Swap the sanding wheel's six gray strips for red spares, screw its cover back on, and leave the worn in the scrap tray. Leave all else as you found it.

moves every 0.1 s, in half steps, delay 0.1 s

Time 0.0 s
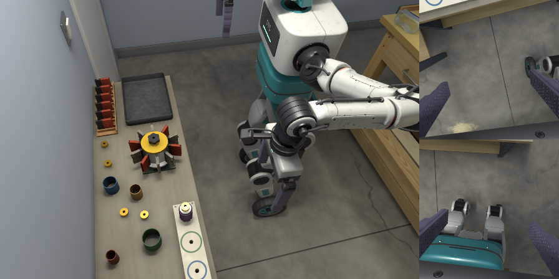C553 R519657496500600500486500599128e519602570 L547675346500600500486500599128e618620365

hold
B500500503
B500500510
B500500520
L502500499 B500500530
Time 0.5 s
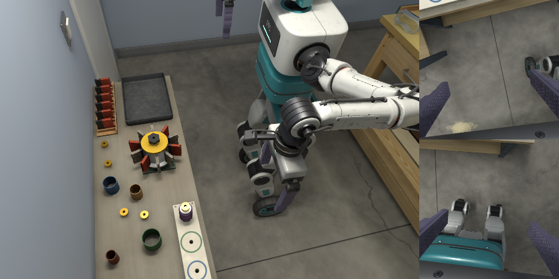C553 R519657495500600500485500599128e518602569 L548675345500600500485501599128e620620365

B500500540
L502500499 B500500548
L502500499 B500500556
R501500497 L502500499 B500500563
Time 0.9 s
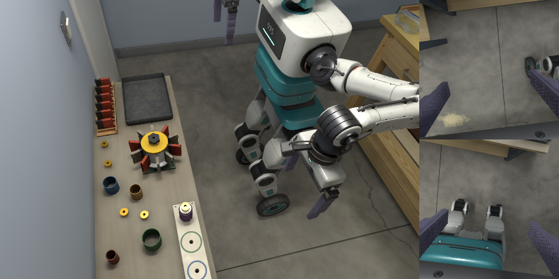C553 R519657484500600500472500596128e510602560 L569675340500600500471500596128e634620369

B500500568
B500500572
L503500501 B500500576
B500500578
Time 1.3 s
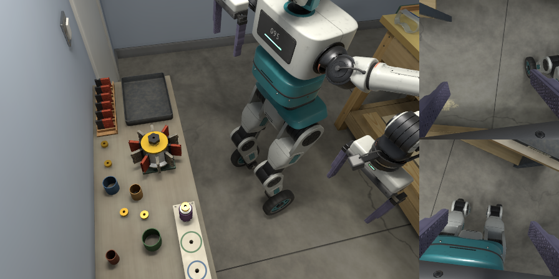C553 R523657468500600500452500588128e498602540 L602675338500600500451500587128e659620380

B500500579
B500500578
B500500576
B500500573
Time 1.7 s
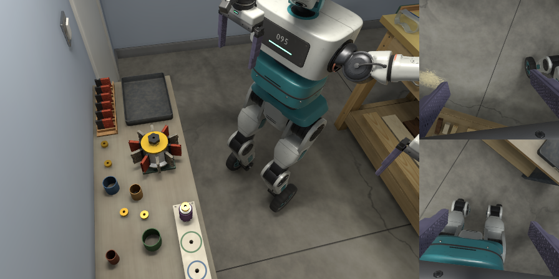C553 R529657453500600500434500575128e489602515 L635675343500600500434500575128e684620399

B500500569
B500500563
L497500499 B500500556
B500500548
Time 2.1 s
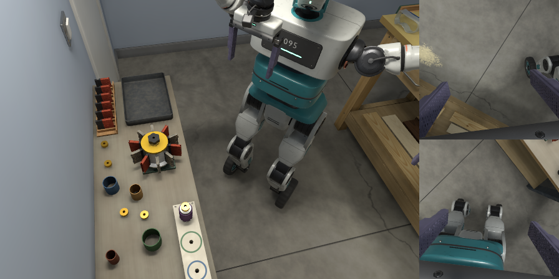C553 R539657440500600500420500560128e486602492 L666675355500600500420500559128e702620420

R498500501 B500500540
B500500531
B500500521
B500500511
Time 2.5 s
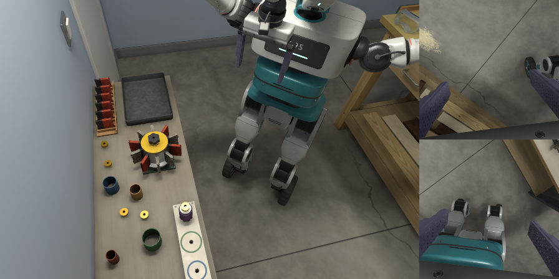C553 R546657433500600500412500548128e487602479 L683675365500600500412500548128e710620433

R498500501 L496500498 B502500499
B509500484
L499500498 B519499468
L495500496 B529499454
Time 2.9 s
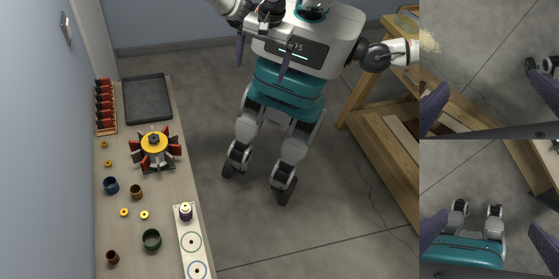C553 R544656432500600500414500550128e486602477 L679675362500600499413500550128e709621432

B537498443
B541498436
B542498433
R498500501 B541498433
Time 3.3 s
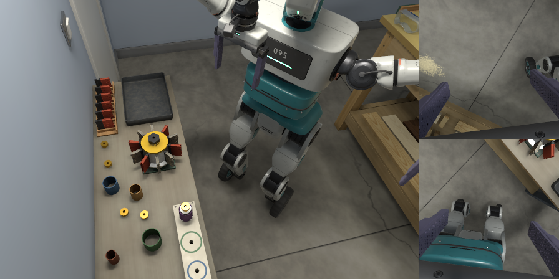C553 R525657428500600500424500565128e477602483 L645675335500600500424500564128e690620401

R499500503 L500500500 B538497438
B533498448
B525499460
B515499475
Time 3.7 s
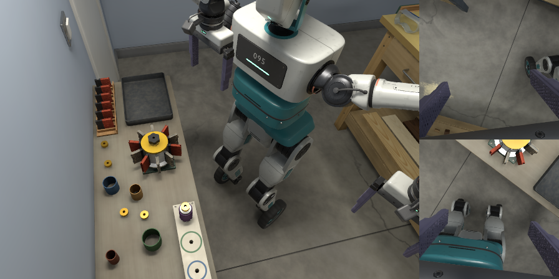C553 R505657429501600500437501577128e468602492 L607675315501600500436501577128e661620370

R504498500 L506500501
L507498503
hold
hold
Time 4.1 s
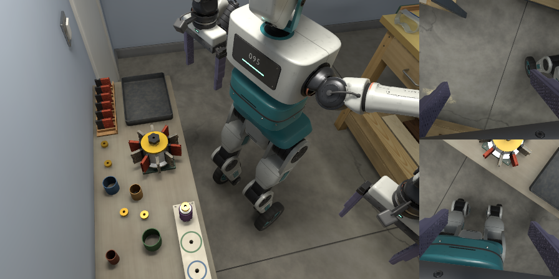C553 R503657429500600500439501579128e466602494 L602675313500600500438501579128e654620364

hold
hold
hold
R491506494500528500460
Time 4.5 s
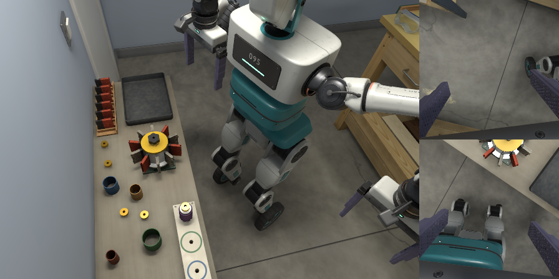C553 R503657429500600500439500579128e466602494 L602675313500600500438500579128e654620365

R481514488500558500460
R473520484500580500460e511488507
R469524482500594500460e514484508
R468524480500600500460e514484503
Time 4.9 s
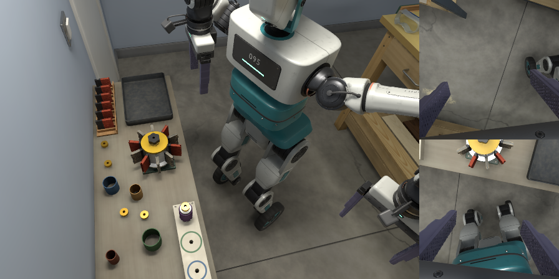C553 R499660427500600500473500596103e468601494 L602675313500600500438500579128e654621365

R467524478500600500468e514484500
R466524479498600501500e516484499
R467524481498600501500e517484496
R468524480500600500500e518484491
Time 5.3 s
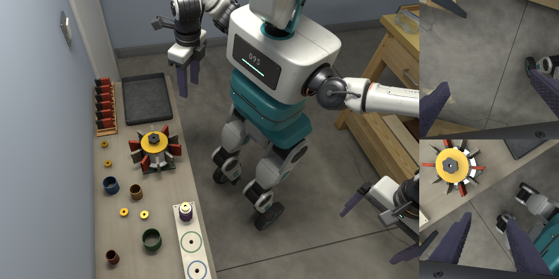C553 R491666422500600500555500583056e471597494 L602675313500600500438500579128e654621365

R468524480500600500500e519486488
R467524481498600501500e519486485
R467524481498602501500e521486484
R468524480500600500500e522486479
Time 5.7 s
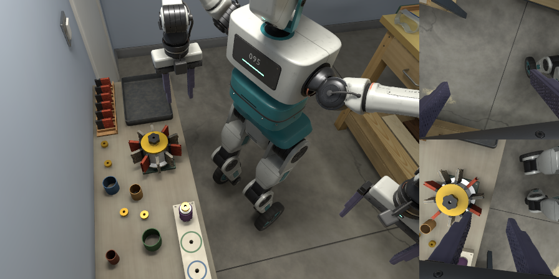C553 R484671417500600500598500522056e475594492 L602675313500600500438500579128e654621365

R467524478500600500500e511496476
R466524479501600502500e498508478
R467526481501600502500e489514479
R469526482499602503500e484518482
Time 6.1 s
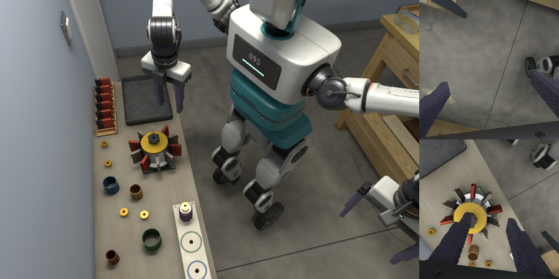C553 R477677413500600500585500448056e477594487 L602675313500600500438500579128e654621365

R472528482498602501500e482520483
R473530484500600500500e480524484
R473530484500600500500e482524483
R476532484501600502500e485522484
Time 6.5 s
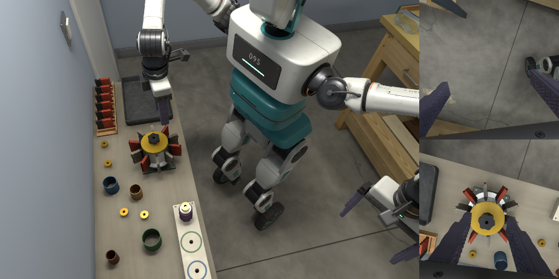C553 R470683409500600500525500403056e473598482 L602675313500600500438500579128e654620365

R480534487501602502500e483524485
R484538489498602501500e483524487
R485540491498598501500e480526491
R491538496500584500500e485522491
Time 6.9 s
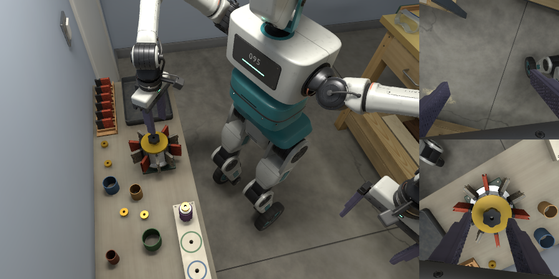C553 R466691406500600500450500413056e470603479 L602675313500600500438500579128e654620365

R496530498500568500500e495510492
R499518498500538500500
R500506500500512500500
hold
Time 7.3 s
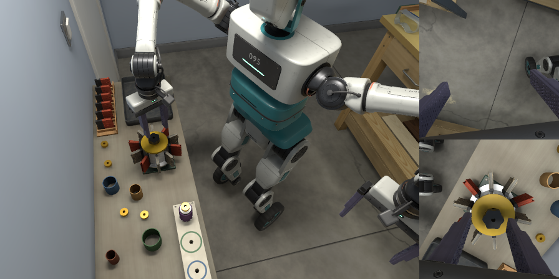C553 R465696405500600500420500440056e468606477 L602675313500600500438500579128e654620365

hold
R494516502500500500500
R487534501
R485546502500502500500
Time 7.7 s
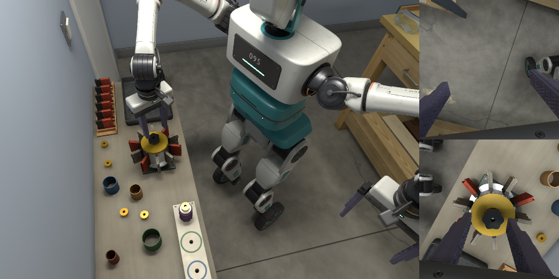C553 R464699406500600500420500440056e468607477 L602675313500600500438500579128e654620365

R485548502
R492544503
R498536501
R500520500
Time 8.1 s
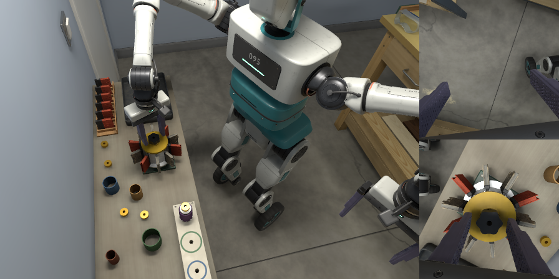C553 R462709406500600500419500441056e465611475 L602675313500600500438500579128e654620365

hold
R500500500
R500500500500500500460
R500500500500500500460
R500500500500500500460
hold
R500500500500500500460
